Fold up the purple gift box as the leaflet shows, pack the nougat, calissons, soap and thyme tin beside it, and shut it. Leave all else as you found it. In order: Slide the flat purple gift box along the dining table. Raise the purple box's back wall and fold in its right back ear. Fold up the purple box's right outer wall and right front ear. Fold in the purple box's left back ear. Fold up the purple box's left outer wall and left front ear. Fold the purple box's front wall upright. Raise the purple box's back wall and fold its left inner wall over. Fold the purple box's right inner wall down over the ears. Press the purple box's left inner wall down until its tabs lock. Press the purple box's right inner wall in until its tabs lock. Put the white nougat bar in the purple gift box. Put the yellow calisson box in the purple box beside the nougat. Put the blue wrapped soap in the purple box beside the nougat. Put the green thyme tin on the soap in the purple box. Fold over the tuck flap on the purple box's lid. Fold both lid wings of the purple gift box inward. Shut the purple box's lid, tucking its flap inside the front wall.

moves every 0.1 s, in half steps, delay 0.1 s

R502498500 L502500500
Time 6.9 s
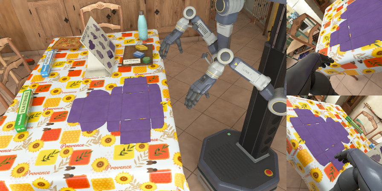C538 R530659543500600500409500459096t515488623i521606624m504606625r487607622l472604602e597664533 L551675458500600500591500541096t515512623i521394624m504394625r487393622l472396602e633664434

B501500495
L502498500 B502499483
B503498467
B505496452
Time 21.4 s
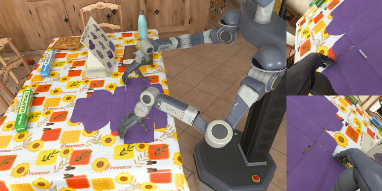C538 R474700543510599500401510497096t515488623i521606624m504610624r487607622l472604602e558665591 L477701438511599500599489502096t515512623i521394624m504390625r487393622l472396602e560664391

R578510496e536522521 L576510496m500511502e539522477
R580510496m501489502e538520519 L578510496e541520477
R578510496m500490502 L578510496m500509502
R574510496 L574510496
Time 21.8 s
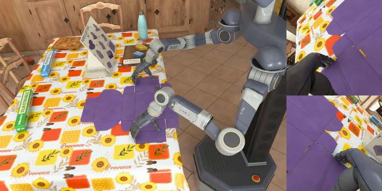C538 R488700542510599500401510497096t515488623i521606624m504607625r487607622l472604602e565669594 L490701437511599500599489502096t515512623i521394624m504393625r487393622l472396602e568668387

R566510496 L566510498
R556510497 L556508497
R540510499 L540508497
R528510499 L526510499
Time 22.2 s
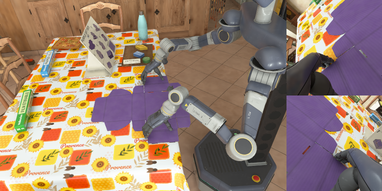C538 R502700541510599500401510498096t515488623i521606624m504606625r487607622l472604602e573673597 L505701437511599500599489502096t515512623i521394624m504394625r487393622l472396602e578673383

L516510500
R510510498m500492502
hold
hold
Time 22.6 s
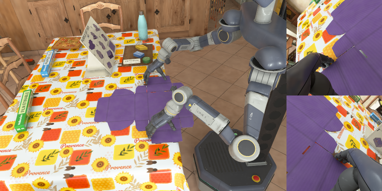C538 R504700541510599500401510498096t515488623i521606624m504606625r487607622l472604602e574674597 L506701437511599500599489502096t515512623i521394624m504394625r487393622l472396602e579673383

R506512500
R504506502e494490502 L504504498t500493501i500507501m500503500r500508500l500505503
R498496504 L498494496t500489501i500512501m500501500r500512500l500509505
R496480512500494496500 L496480502500500498500t500485501i500514501r500512500l501509504e484480496
R497462522500480502500m500496500 L506462518500504508500t500487500i500512500m500498500r500512500l501510504
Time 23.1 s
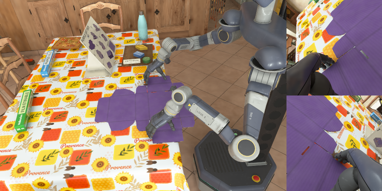C538 R504700541512599501401512497096t515488623i521606624m504602627r487607622l472604602e573672598 L506700436513599500599487502092t515505624i521401625m504396625r488401622l472400605e578672383

R499450530498470506500m500505499 L517454530500506514500t500493501i500503501m500505500r500502500l500502501
R501450532498466508500m500507498 L519454534500506518500t500498500i500501500m500503500r500502500l500505502
R499460526500474508500m500507499 L513464528500506514500t500498500i500503500m500510500r500504500
R500480514500488504500 L508484514i500502499m500512500r500505500
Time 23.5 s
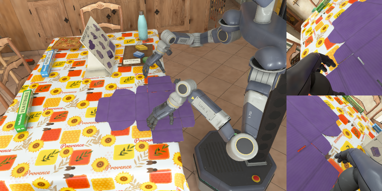C538 R503690548507600502403507475096t515488623i521606624m504604626r487607622l472604602e577668603 L508690443501600500600499498074t515494625i521411626m504398625r488409622l472409609e575670383

Li500502500m500512500
Lt500493500i500503500m500501500
Lt501478498i500512500m500502500
L502498500500500502500t500499500i500501500
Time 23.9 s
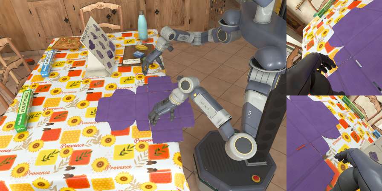C538 R503688549506600502404506472096t515488623i521606624m504606626r487607622l472604602e577668603 L509689443501600500600499497062t515488625i521415626m504409625r488413622l473411609e575670383

Lt500508500i500496500m500505500
Rt514509502i501505498m500502499 Li500494500
Rt545536498i502515493m500512497r499507498l499501499
Rt559565481i504530481m500531489r498516493l497504498 Lm500501500
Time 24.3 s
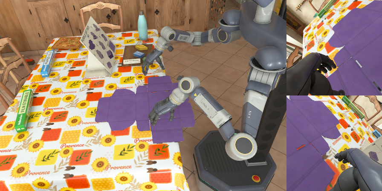C538 R503688549506600502404506472096t525493625i522609623m504608625r487607622l472604602e577668603 L509689444500600500600500497062t515491625i521414626m504413625r488414622l473411609e575670383

Rt540585461i504529478m500534485r496530483l493511492
Rt500580454i504522479m500530481l490519483
Rt480551470i502510490r497519484l492513488
Rt480523488i501505494m501508493r499508492
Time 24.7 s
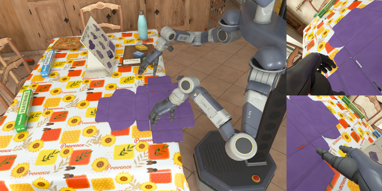C538 R503688549506600502404506472039t573590581i526640601m504648607r484637605l464618592e577668603 L509689444500600500600500497063t515492624i521414626m504414625r488414622l473411609e575670383

Rt489507498i500502497m501503497r499506494l498502497
R500502504500496500500t494503499l499502497 L504500504
R489520532496474504500m500501499r500501499 L519494530502502510500
R478538565490450512500e558516515 L537490561502506520500
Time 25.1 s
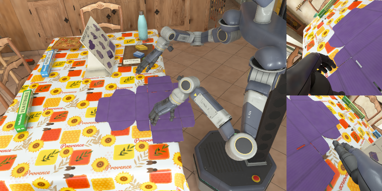C538 R502689550506600502405506468030t557603575i527643597m505653602r482645597l461620589e580669604 L509689445499600500600501497063t515492624i521414626m504414625r488414622l473411609e575671384

R470548575488440518500e548516509 L544492577499508524500e484516520
R460550567488436518500 L542500579499508524500e479516526
R453554547486438518500 L538510579499508524500e475520535
R451556525484444520500 L534518579497508524500e469520543
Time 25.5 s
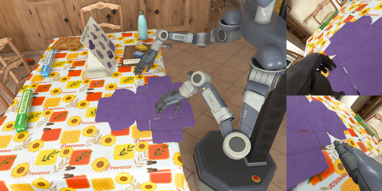C538 R494700565496600492429492430030t556604575i527643597m505654602r483645598l461620589e584672603 L517688461481598500598519491063t515492624i521414626m504414625r488414622l473412609e571675390

R454560503484450518500 L528522567495506522500e473518539
R452560483482456516500 L521526549498506520500e487516528
R463546477484470512500 L513534528498504514500e502514510
R484520488494486506500 L508542512
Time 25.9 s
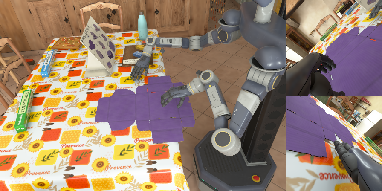C538 R483713563489596475460473412030t556604575i527643597m505654602r483645598l461620589e570674595 L522694475465594499593534486063t515492624i521414626m504414625r488414622l473412609e568678396

R498502498 L504540504
L500530500
R500502484500498500500 L496520500t500501500
R497506456498492502500 L496510498
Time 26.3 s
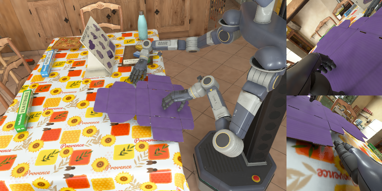C538 R481714562489596473464471411030t556604575i527643597m505654602r483645598l461620589e569673594 L522701476464593499592535485062t515491624i521414626m504414625r488414622l473412609e570680396

R494508438496490502500
R492508438496488502500 Lt501501500
R493504442496488502500 L498506498500502500500
R495502444498490500500
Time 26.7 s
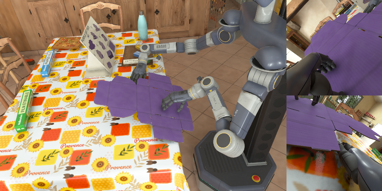C538 R480716549490595470472468409030t556604575i527643597m505654602r483645598l461620589e564675589 L522701476464593499592535485063t515492624i521415626m504414625r488414622l473412609e570680395

R495502448498490500500 L500506498500500500500
R497502452498490500500e480496484
R497498464498492502500e480492490 L496508498500498490500
R494492482500494502500 L490508498499498470500t501501500i500499499
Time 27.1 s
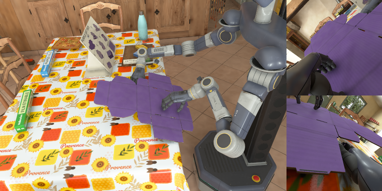C538 R479716538493594468479467408030t556604575i527643597m505654602r483645598l461620589e560674585 L522701476465594500593535485063t515492624i521414626m504414625r488414622l473412609e570680396

R494488494500496500500 L486512498499500456500e474490513
R496490494500496500500 L486516498501500454500t501502501e472486513
R504490492500496500500 L488516498499500452500i500499500m500499501e468484519
R518486490 L488514498495500450500i500498501m500498502e461480525
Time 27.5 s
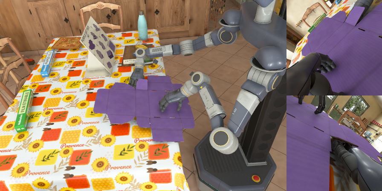C538 R478715536493594468482467407029t556604575i526642598m505653602r483645598l461620589e558673584 L520701476490600500598510485063t515493624i521415624m504415624r488414622l473412609e565678398

R530482489t500501499i502503496 L490512500491500448500t500499500e455474531
R532478489t500501499i504504496 L492512500491500448500i500495501m500495502e455472535
R532476487i505505495 L496512500493500458500i500493501m500493502
R534476487t501500499i509506494 L504516498497502474500i501490502m500491502
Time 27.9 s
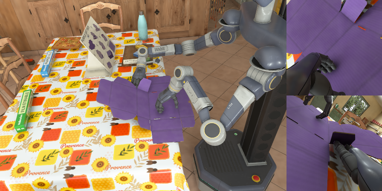C538 R483712536493594468481467408027t555604575i519638603m504653602r483645598l461620589e564675588 L518700477526596496595473486058t515493625i520421624m504420625r488414622l473412609e554670405

R536478489t502500499i511506494 L508518496498502488500i501488502m500489502
R538482489t501500499i512507493 Li501485501m500488502
R530488489500494502500i513506493 Li502484500m499487501
R518494488i510505494 Li502482499m499487501
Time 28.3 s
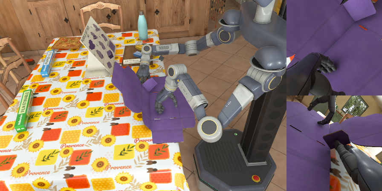C538 R489709536493594467481466408029t557604574i521641600m504654602r483645598l461620589e569678590 L518699476531595496594469486057t515493625i520422626m504419625r488414622l473412609e553670406

Rt499501499i510504494 Li502481499m499486501
Ri511506491 Li502480499
Ri512506490 Li503479499m499486501
R494510492502498502500i512506490 Li503478499m499485501
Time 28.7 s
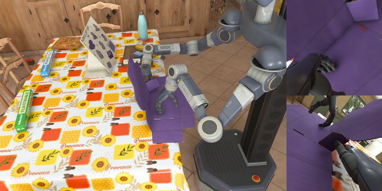C538 R490708536493594466481466408029t556604574i525642599m504654602r483645598l461620589e569678590 L518699476531595496594469486059t515493625i520420625m504417625r488414622l473412609e553670406

R474524495502502502500t499500500i511506490 Li503477498m499485501
R472530519502508502500 Li503476498m499485501
R487522560504514502500t500499501i506503493 Li503476498
R514508594502518502500t500500501i504503494e545506533 L502522500i503475498m499485502
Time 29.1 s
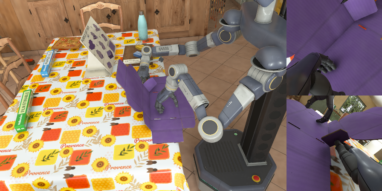C538 R485713539491594466476465409030t554605574i534646593m504654602r483645598l461620589e569678590 L519699476531595496594469486061t515493625i521419625m504415625r488414622l473412609e553670406

R543494611498518502500t501500501i501503494e573510542 Li503474497
R572488594496512502500i494501498e587520532 Li504474497
R593484560496502500500t501499500i492500502e592526520 Li504474496m499485501
R605486535496494500500i493499502e590530508 Li504475496
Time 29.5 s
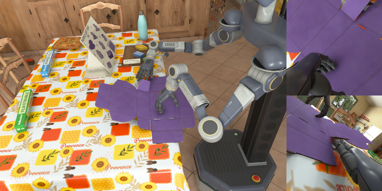C538 R497711560486593466467463413031t555604574i532646593m504654602r483645598l461620588e587682597 L519699476530595496594469486063t515493625i521415626m504414625r488414622l473412609e553670406

R609492523496492500500t501500500e590530496 Li503476496
R612498515494490500500i498498502e588532484
R614504507494488500500t499500500i499498502e587534472 Li502480497m499488501
R616510499492488500500e585534460 Li502482497
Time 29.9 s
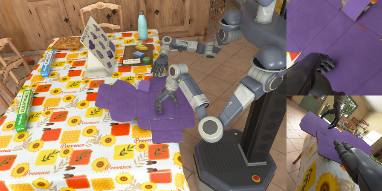C538 R522709565487591462473459413030t556604574i527644596m504654602r483645598l461621588e607690593 L518698476529596496594470486068t515493625i522409625m504411626r488414622l473412609e553670406

R618516495492486500500e581532450 Li502485497m499490500
R604524493492486500500e565528448 Li502488498m500492500
R580534492492488500500e539532441 Li502490498
R556548491492490498500e506542424 Li502491499m500493501
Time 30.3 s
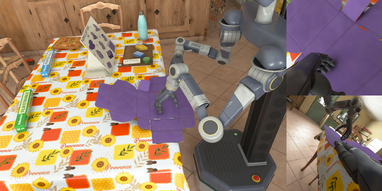C538 R546713564488589456481454413030t555604574i527644596m505654602r483645598l461621588e621697581 L518698476529596496595471486070t515493625i522406625m503410626r488414622l473412609e554670405

R532564487494490498500e486540426 Li502493499m500494500
R507566478496492498500e483524450 Li501494500m500495501
R479554467e485512478 Li501495500
R461532461l499502497e484504494 Li501496500m500496500
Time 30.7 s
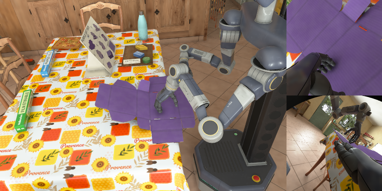C538 R552726561491587451486450414030t555604574i527644596m505654602r483645598l461621588e618703569 L518698476529596497595471486068t515493625i522408625m504411626r488414622l473412609e553670405

R457508459e482502500 Li501497500
R465484465e486500504 Li501498500m500496500
R478462479500502500500e494498508 L508526498i500498500m500497500
R492446488504504500500 Li500498501
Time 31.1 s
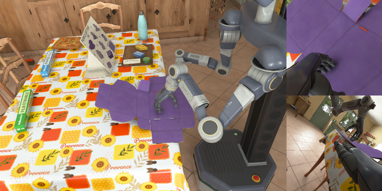C538 R544726553492587451486451414030t555604574i527644596m505654602r483645598l460621588e615703570 L517698476529596497595471486067t515493625i522410625m504412625r488414622l473412609e553670405

R502434486508508498500l500502498 Li500499501m500497501
R505428474512510498500l500502497 Li500499501m500498501
R503428458516508498500r499502498 Li500500501
R503440442516504496500m499502498l499503496 Lm500499501
